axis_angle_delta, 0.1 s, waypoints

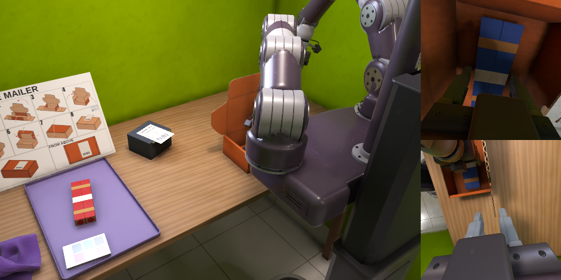R 472 -242 230, -1 26 -96, 100 3 0, 30. L 401 -89 30, 1 0 -100, -100 -2 -1, 70. Base. Camera -407 669 790, 69 -46 -56, -54 -84 2

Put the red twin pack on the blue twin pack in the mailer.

right position: 0.0 0.0 0.0; rotation: -0.81 0.59 -0.02 0.1
left position: -0.1 0.0 2.4; rotation: -0.83 -0.37 0.42 0.3
base: 0.0 0.0 0.0
